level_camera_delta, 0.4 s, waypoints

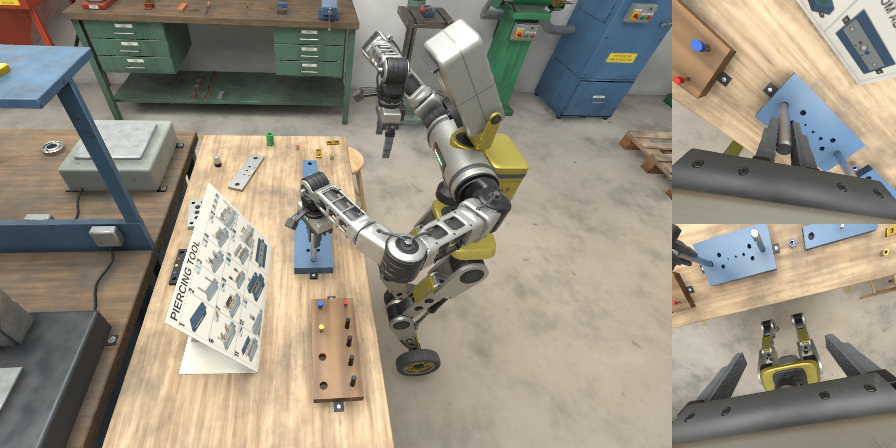R 169 588 892, 0 100 0, -7 0 100, 110. L -20 796 681, 0 100 0, -56 0 83, 17. Base. Camera 921, 4 73 69, 100 -5 0

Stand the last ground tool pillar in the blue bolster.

R500500500 L500510501500500500483
